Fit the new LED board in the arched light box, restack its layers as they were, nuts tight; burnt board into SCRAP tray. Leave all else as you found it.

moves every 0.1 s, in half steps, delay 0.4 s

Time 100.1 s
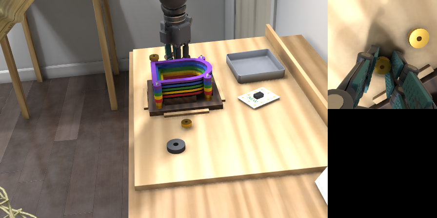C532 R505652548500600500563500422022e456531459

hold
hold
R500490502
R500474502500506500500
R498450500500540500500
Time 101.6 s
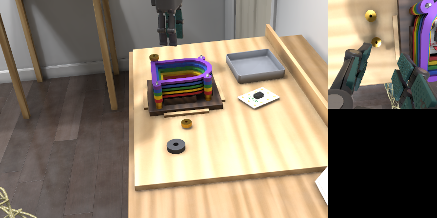C532 R501623543500600501456501410046e431512464

R478500472498594500500e429492556
R490500486498560500500
hold
hold
hold
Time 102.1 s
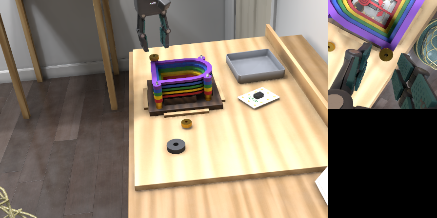C532 R489620528500600500402500483046e405501470

R498514502500500500500
R500526502
R502534500
R500534500
R498528500
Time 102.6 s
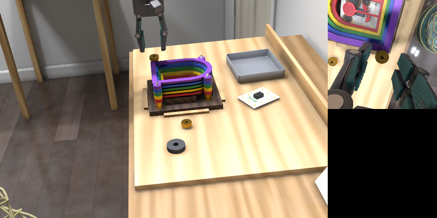C532 R489621527500600500400500500046e400501476

R500522500500500500467
R500514500
hold
hold
hold
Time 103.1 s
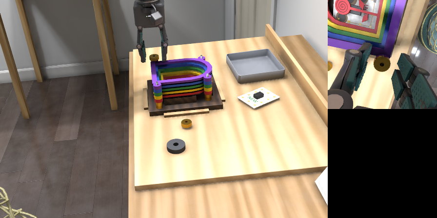C532 R489629527500600500400500500046e403503478

hold
R500500502500492500500
R500500502500450500500
R500500502502404502500e558496422
R500500500502382502500
R500500500502378502500e578508398
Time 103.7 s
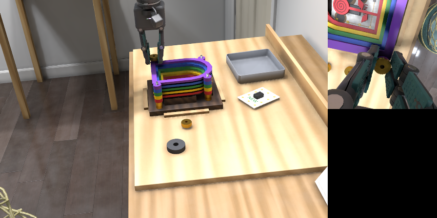C532 R489630527500600500400500500022e403503479

R498500502502378502500
R498500502501380504500
R498500502501380504500e582532407
R498500502501380504500
R498500500501380504500
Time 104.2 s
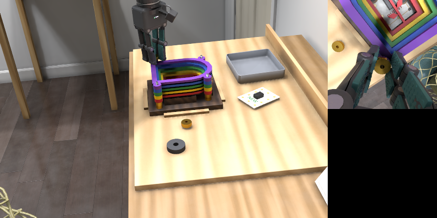C532 R489630527501600499431500428022e416503461

R500500500502378502500e578552423
R500500500502380502500
R500500500500380502500e570558436
R500500502500380502500
R500498502502380502500
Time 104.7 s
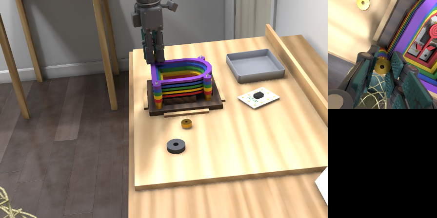C532 R489630527501600500535500406022e435511439

R500498502502384502500e555562454
R500498500502386502500
R500498500502386502500e548558465
R500498500500386502500
R500500500500388502500e538554475
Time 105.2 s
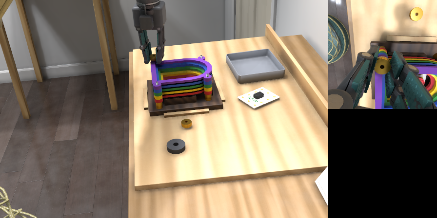C532 R489630527501600500600499491022e452525423

R500500500500390502500
R500498500500390502500e533550483
R500498502500390502500
R500498502500392502500e528544488
R500498502500392500500
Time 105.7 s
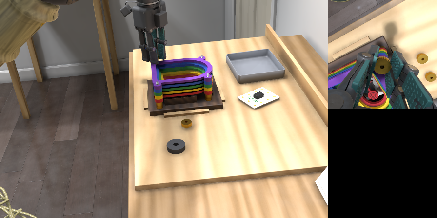C532 R489630527500600500557500582022e464540414

R500498502500404500500e519536493
R500498502500444500500
hold
hold
R500498502500506500513
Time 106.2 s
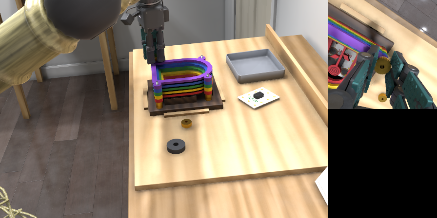C532 R489630527500600500460500591022e472552410

R500498502500518500500
R500498502500554500500
R498500500500588500500e482468510
R498498500498606500500
R498500500500610500500e476458515
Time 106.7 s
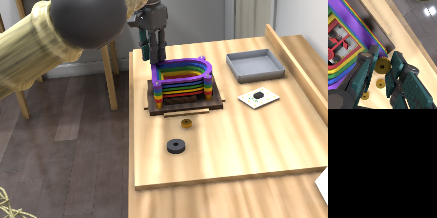C532 R489630527500600500439500579024e473555409

R498500502500612500500
R498498500500612500500e471456518
R500498500500612500500
R500500500500612500500e466452523
R500498500498612500500
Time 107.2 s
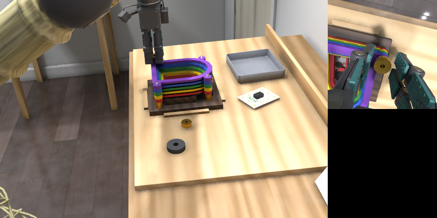C532 R489630527500600500512500599036e468546412

R498498502498616500500e457448532
R498498502500618500500
R500500500500616500500
R500498500498618500500e447444547
R498498502498618500500
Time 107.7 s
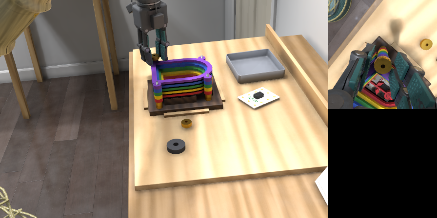C532 R489630527499600500592500539036e459533418

R498500500498616498500e441448556
R500500500498618498500
R500498500500618500500
R500498500500618500500e433460571
R498500500498618500500
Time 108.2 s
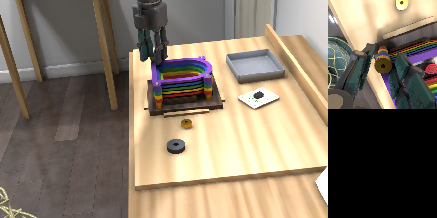C532 R489630527499600500577501436036e445519430

R500500500498618500500e429470581
R500500502498616498500
R500500500498616498500e431482583
R498498500498618500500
R500500500500616500500
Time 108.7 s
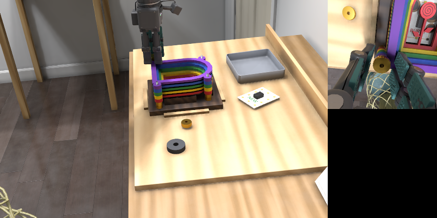C532 R489630527499600500477500403036e427507448

R500500500500594500477
R500500500500552500500
R500500498500494500500e505500493
R500500498500430500500e541498443
R500500498500392500500
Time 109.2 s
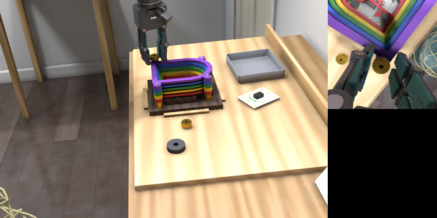C532 R489630527499600500403499476036e409503471

R500500498500380500500e573506406
R500500500502378502500
R500500500502378502500
R500500500502378502500e576530410
R500500500502380502500
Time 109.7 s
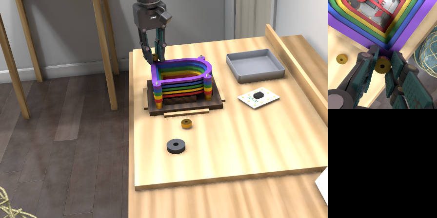C532 R489630527500600500410500456022e412503467

R500500502502380502500e579542417
R500500502502380502500
R500500502502380502500e573554428
R500500502500380502500
R500500502500380502500e567560441
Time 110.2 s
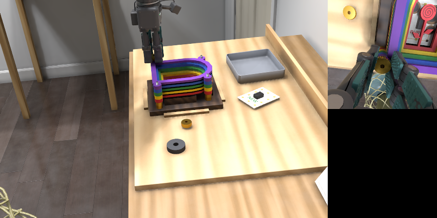C532 R489630527501600500502500400022e431509444

R500498502500380502500
R500498500502382502500
R498498500502384502500e553560457
R498498500500384502500
R500498502500386502500e543558470
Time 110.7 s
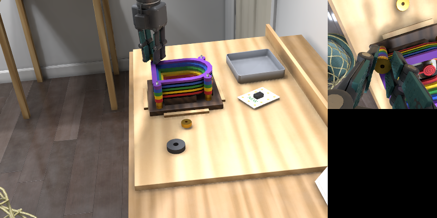C532 R489630527501600500591499458022e449522426

R500498502500388502500
R500498500500388502500
R498498500500390502500e533550481
R498500502500392502500
R500500502500390502500
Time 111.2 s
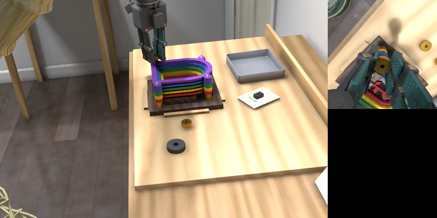C532 R489630527501600500579499561022e462537416

R500498502500390502500e528544488
R500498500500392502500
R500498500500424502500
R498498500500466500500
hold
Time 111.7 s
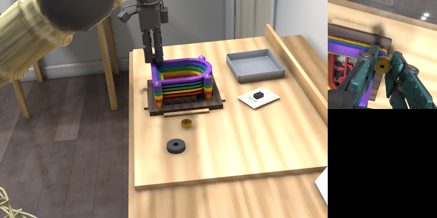C532 R489630527500600500489500599022e470549411

hold
R500498500500508500514
R500498502500520500500e498498502
R498498502500552500500
R498500500500586500500e484472510
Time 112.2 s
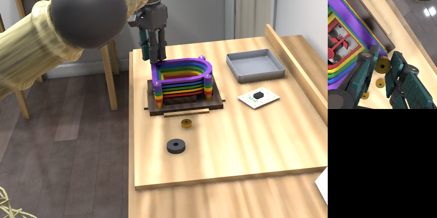C532 R489630527500600500438500578022e473555409

R498498500498604500500
R500500500500608500500e476460513
R500498500500608500500
R500500500500610500500e471456516
R498498502500612500500
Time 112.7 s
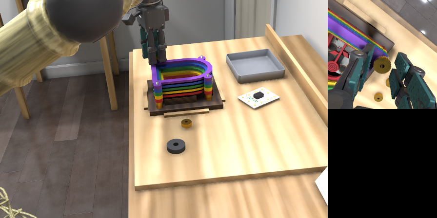C532 R489630527500600500471500596036e471552410

R498500502498612500500e468452524
R500498500498614500500
R500498500500614500500
R498498500500616500500e455446532
R498498500498618500500
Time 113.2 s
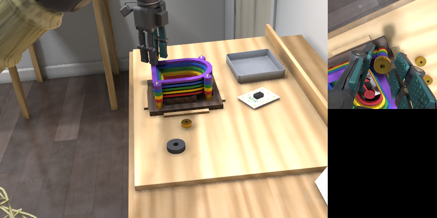C532 R489630527500600500566500575036e464540415

R500500500498618500500e449446545
R500500502498618498500
R500500500498618498500e441448554
R498498500500616500500
R500500500500618500500
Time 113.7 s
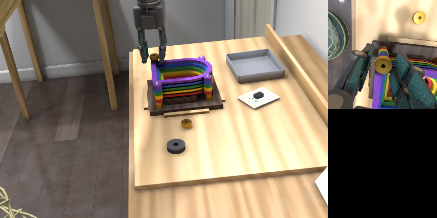C532 R489630527499600500597501477036e452525423

R500500500498618500500e431456573
R498498502498618500500
R500498500498616498500e430468577
R500500500498616498500
R500500500500618500500
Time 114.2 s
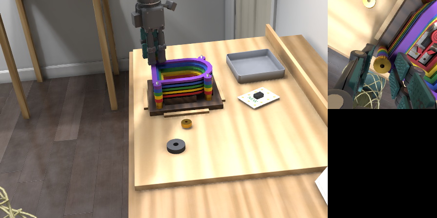C532 R489630527499600500524501403036e436511438

R498500500500618500500e433488585
R500498500498616500500
R500500500498596500477
R500500502498558498500e467502544
R500500500500500500500
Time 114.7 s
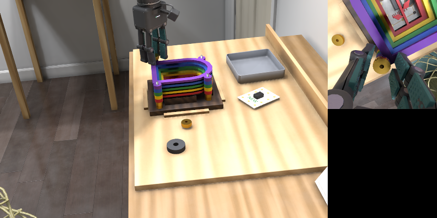C532 R489630527499600500424500435036e417504460

R498500498500436500500
R500500498500394500500
R500500498502380502500e573506406
R500500500502378502500
R500500500502380502500e579522404
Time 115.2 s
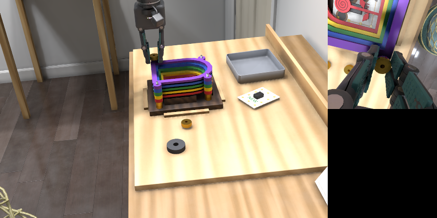C532 R489630527500600500400500494022e407503474

R500500500502380502500
R500498500502380502500e580538411
R500498500502380502500
R500498502500380502500e576550424
R500498502500380502500
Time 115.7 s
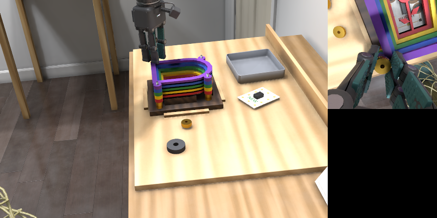C532 R489630527501600500456500410022e424505452

R500498502500380502500
R498498500502380502500e565558443
R498498500502380502500
R500498500500380502500e557562454
R500498502500382502500
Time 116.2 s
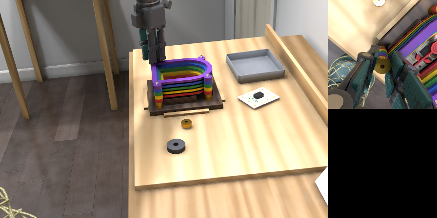C532 R489630527501600500562499421022e443517432

R500498502500386502500
R500498502500386502500e543556470
R498498500500386502500
R500498500500390502500
R498498500500390502500e533550481
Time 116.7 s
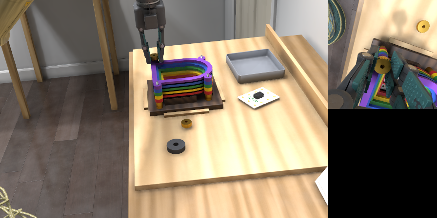C532 R489630527501600500598499521022e458532419

R498498502500390502500
R500498500500392502500e528546488
R500498502500392502500
R500498502500392500500e522540491
R500498502500418500500
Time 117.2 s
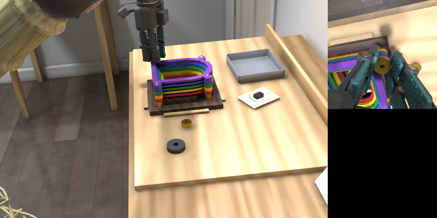C532 R489630527501600500531500595022e467545412

R498498500500462500500
hold
hold
R498498500500506500514
R498498500500518500500
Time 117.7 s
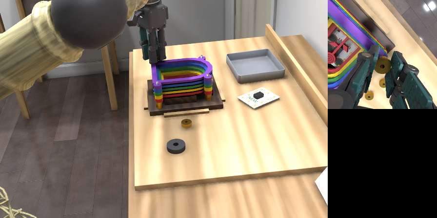C532 R489630527500600500442500581022e473556409

R500498500500552500500e491484505
R500500502500588502500
R500500502500604502500e480464511
R498498500498606500500
R498498500498608500500e474456514
